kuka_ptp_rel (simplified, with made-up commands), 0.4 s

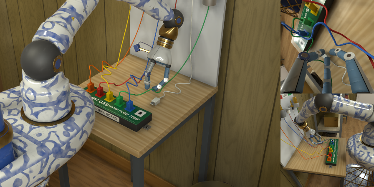R joints -16 66 -38 77 27 81 -27, 482 -58 794, -54 -1 -84, 84 2 -54, 16, tips 0 -16 147, 14 8 147, -14 8 147. Torso joints 511. Camera -647 -910 1717, 65 52 -56, 62 -78 0

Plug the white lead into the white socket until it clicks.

PTP_REL {A1 2.42, A2 1.63, A3 0.40, A4 -0.72, A5 -0.36, A6 -1.37, A7 -1.55}
GRIP(16.6)
